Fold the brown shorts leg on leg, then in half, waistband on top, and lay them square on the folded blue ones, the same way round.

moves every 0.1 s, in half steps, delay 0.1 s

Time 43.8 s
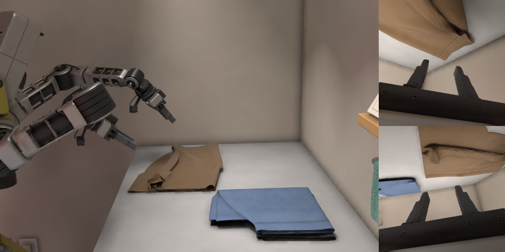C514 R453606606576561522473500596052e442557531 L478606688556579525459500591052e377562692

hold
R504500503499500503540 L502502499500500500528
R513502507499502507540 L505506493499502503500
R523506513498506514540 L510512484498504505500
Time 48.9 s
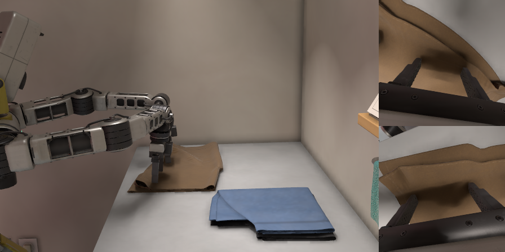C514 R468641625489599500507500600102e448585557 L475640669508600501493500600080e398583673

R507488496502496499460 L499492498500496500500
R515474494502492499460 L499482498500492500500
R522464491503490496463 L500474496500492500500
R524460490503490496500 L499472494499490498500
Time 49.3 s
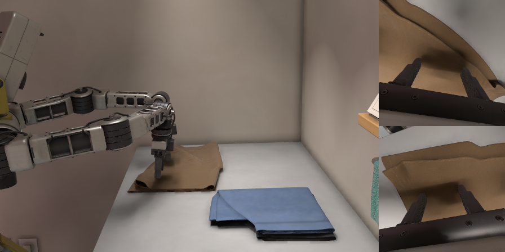C514 R471636624491600501502499600058e448583557 L475637668508600501489500599080e398581672

R525458487503488496500 L500470491499488498500
R525458487503486496500 L498472492500488500500
R528464488503484494500 L498474488500486500500
R529470487503482494500 L497474486499484498500e496474497
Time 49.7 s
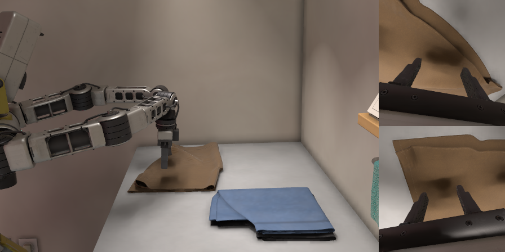C514 R476628621494600503492497600058e448579555 L475631666509600502479500598080e398578672

R529476487505476493500 L496476484499478498500e496476497
R531478486507470492500 L496476479499474498500
R532482488508466489500e502486486 L494476476499470498500
R530482489508466489500 L493476474501470497500
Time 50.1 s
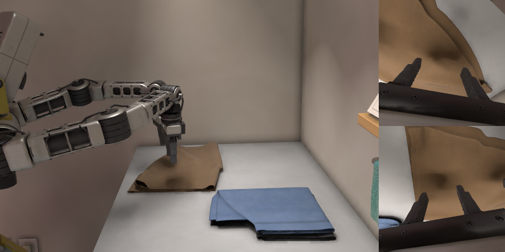C514 R483623618499600507471493595058e448577553 L474625662510599503461501592080e397573672

R530482489508466489500 L493478470501470497500
R532484488509466491500 L493478465499470498500
R530484489509466491500 L491480462499470498500
R528486488508466489500 L489480458499470498500
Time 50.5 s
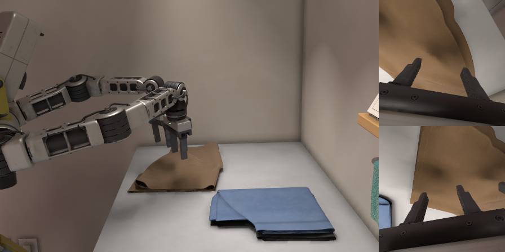C514 R490619616503599514447490584058e448576549 L472620654511599505441502581080e396569670

R526488489508466489500 L490482455499470498500
R525490492506468490500 L491484453499470498500
R525492492506470490500 L489488454499472498500
R522492491507470492500 L489488454499474498500
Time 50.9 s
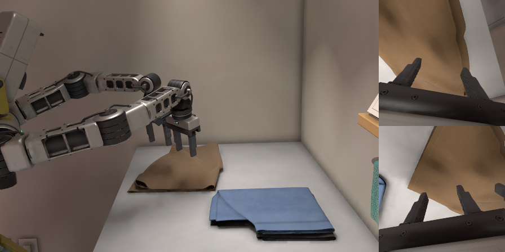C514 R495617614507598520427491568058e449577546 L470617645511599507425503566080e396565666

R520492492507470492500 L488490452499474498500
R520494494507472492500 L488492452500476500500
R517498493507476492500 L489494454500478500500
R514500493505478493500 L491496457499480498500
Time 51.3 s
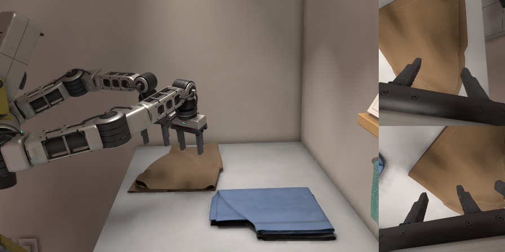C514 R499615612508596527414493551058e449578544 L467615634510599509414504551080e397563661

R513498495503480494500 L491498462499482498500
R510498497504484495500 L493498470499486498500
R506500499503490496500 L495498482500492500500
L499500494
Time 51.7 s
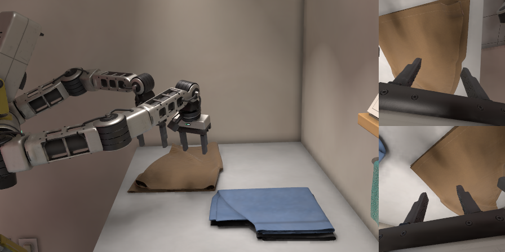C514 R502615611508595531408495540058e449579543 L466615628510599510409505542080e398562658

hold
hold
B501500499
B506500490
L500500500 B515500474
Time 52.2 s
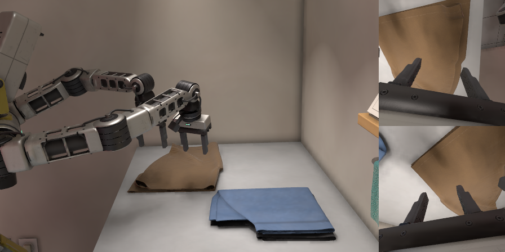C514 R502615611508595530408495540058e450579542 L466615627510599510409505542080e399562657

R503502496 B525499456
L503500496 B532498443
L503500496 B535498438
R499500498 B535498439
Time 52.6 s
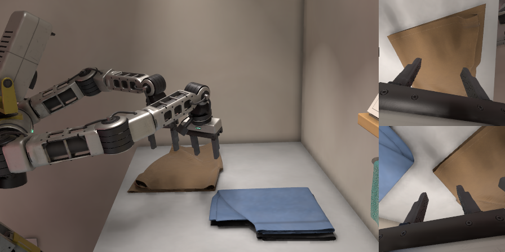C514 R515615592513595529415495553058e454579530 L482615613511599509416505554080e422562651

B530499447
B522499460
R499498503 B512499478
L497498504 B504500496
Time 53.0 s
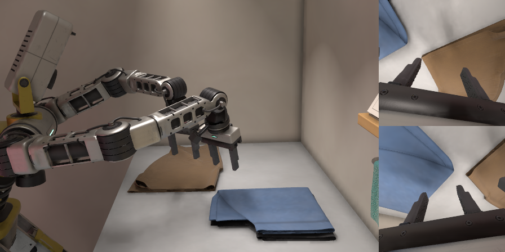C514 R525615571516595527424495564058e456579520 L496615596512599507425505566080e439562644

R500498504 B502500512
B504500524
R501502502 L501502502 B508500536
R501502502 L501502502 B511501546
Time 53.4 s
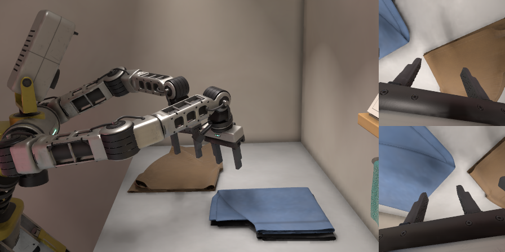C514 R528615578515595528421495561058e462579526 L497615603512599508422505563080e437562650

B513501556
R499500503 L501500502 B515501563
B517501570
L499500503500498500500 B518501574
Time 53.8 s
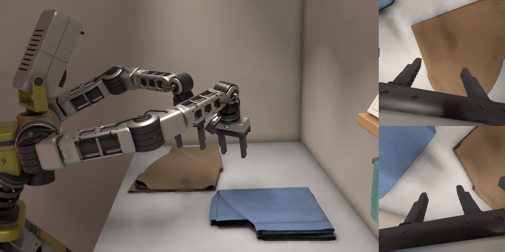C514 R533615609510595530411495546058e478579547 L498615627511599510412505548080e431562664

R501500502 B518501576
B518501576
B517501575
B516501572
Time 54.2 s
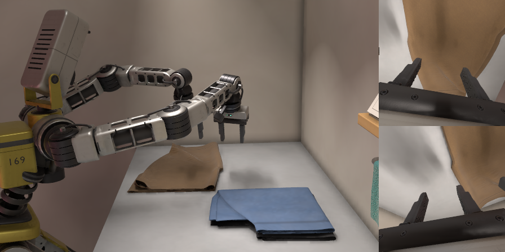C514 R532615649503595531403495524058e493579577 L494615659508599512403505526080e420562679

B515501566
B514501558
L502500499 B512501548
B509500538
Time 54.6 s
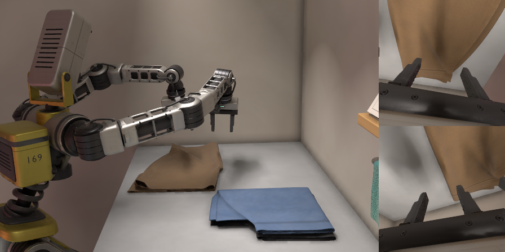C514 R524615681497595531400495505058e499579601 L485615684506599513400505507080e409562689

R501498497 L501500497 B506500527
B503500515
R503500496e502492495 L501500497500502500500
hold
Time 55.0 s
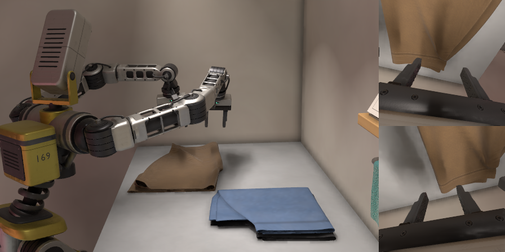C514 R520615692495595531400495498058e500578608 L480615692505599513400505500080e406562691

hold
hold
hold
hold
R498508514502500499500 L502508512
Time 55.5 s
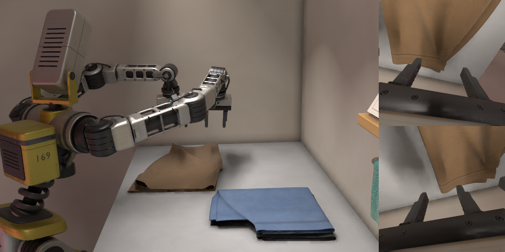C514 R520615692495595531400495499058e501578608 L481615692505599513400505501080e406562691

R500516530504500500500 L504516525
R498522539504500500500 L505524536
R499522541504500500500 L506526537
R498526544507500501500 L506530537
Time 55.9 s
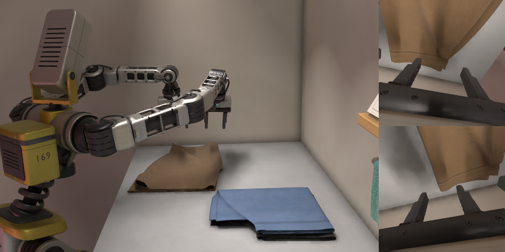C514 R520619698495594534400495498058e497580614 L482619697505599513400505501080e407565693

R498530544509500500500 L507532535
R499534541509500500500 L506534533502500499500
R497534538506500499500 L505536531
R498534530506500499500 L504538525
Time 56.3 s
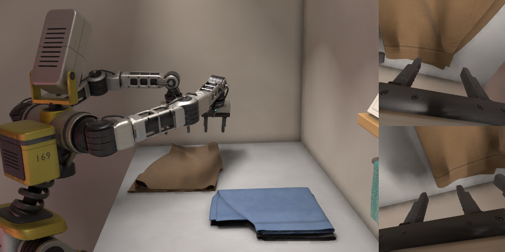C514 R520625707495592539400495498058e493585621 L483626705505599514400505501080e408571694

R499536523506500499500 L504538516
R501536515504500500500 L503536510
R499536512 L502536508
R499534507 L501534506
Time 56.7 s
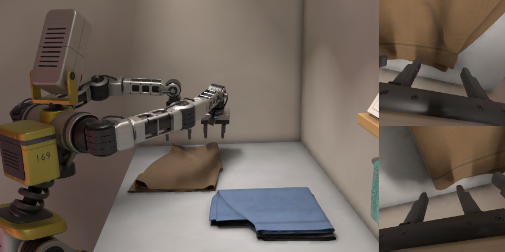C514 R519633712495591542400495498058e491589624 L484634708505599514400505501080e409575695

R500532504 L502532504
R499526503 L503528501
R499522503 L503522501
R500512500 L500512500
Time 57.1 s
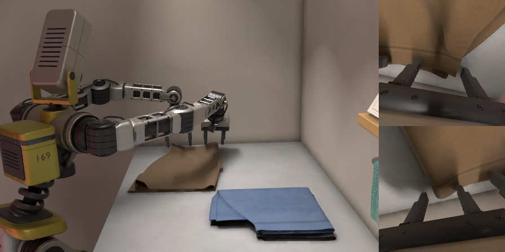C514 R519640713495591542400495498058e490592625 L484641709505599514400505501080e410579695

R500504500
hold
hold
hold
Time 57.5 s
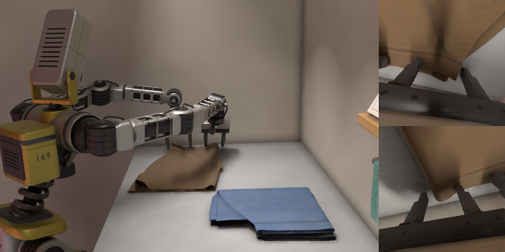C514 R519641713495591542400495498058e490593625 L484641709505599514400505501080e410579695

hold
R499500498 L500498500
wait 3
R500502500 L499502498
R500504500 L499504498
